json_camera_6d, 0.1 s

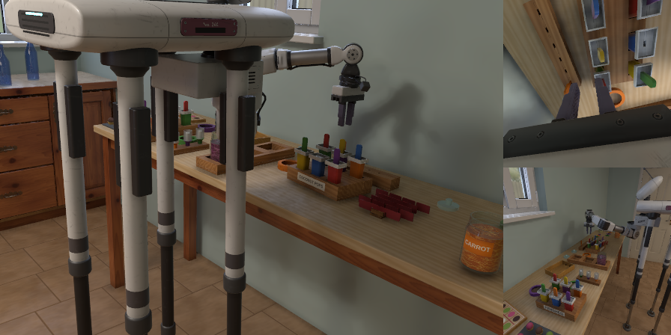R 312 -153 1611, -5 95 31, -79 15 -59, 26. Base. Camera 1407, 4 -95 -31
{"arm": {"position": [0.312, -0.153, 1.611], "rotation": [0.605, 0.277, -0.747, -0.795, 0.151, -0.588], "gripper": 0.026}, "base": [0.000, 0.000, 0.000]}

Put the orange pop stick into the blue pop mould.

{"arm": {"position": [0.325, -0.164, 1.664], "rotation": [0.632, 0.279, -0.723, -0.773, 0.162, -0.613], "gripper": 0.026}, "base": [0.000, 0.000, 0.000]}
